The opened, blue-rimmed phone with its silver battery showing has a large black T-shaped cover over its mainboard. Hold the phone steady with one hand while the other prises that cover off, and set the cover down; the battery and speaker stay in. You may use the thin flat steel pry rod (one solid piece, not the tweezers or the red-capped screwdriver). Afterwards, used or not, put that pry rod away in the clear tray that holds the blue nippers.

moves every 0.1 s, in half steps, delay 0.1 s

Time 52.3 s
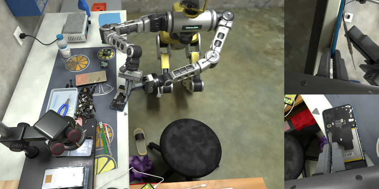C554 R480708403480581445405497529005e451679491 L483714416405497469503400500007e600704460

R498500492
hold
hold
hold
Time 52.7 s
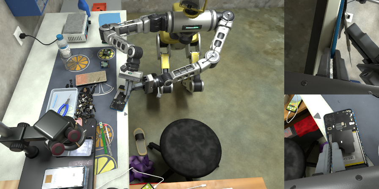C554 R480708401479577439405497530005e450680492 L483714416405497469503400500007e600704460

R506500499500504500500
R511498498499510502500
R515498496500514500500
R516500494500516500500
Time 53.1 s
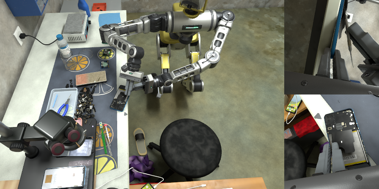C554 R481708401476576440406496533005e451680490 L483714416405497469503400500007e600704460

R514500493500516500500
R514502493500514500500
R513502494501514498500
R515502496501514498500
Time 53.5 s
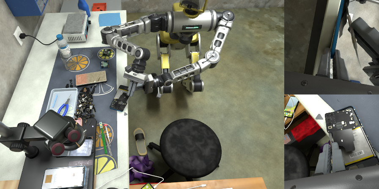C554 R485708399469576443410497544005e454679484 L483714416405497468503400500007e600704460

R513502502504508498500
R509506511507502497500
R511502517508500496500
R511496519508500496500
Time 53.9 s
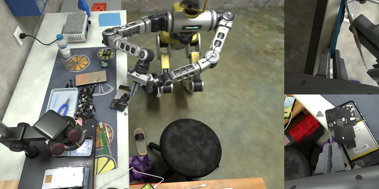C554 R487709400467579447413497549005e456679480 L483714416405497468503400500007e600704460

R507496512505500496500
R502498504
hold
hold
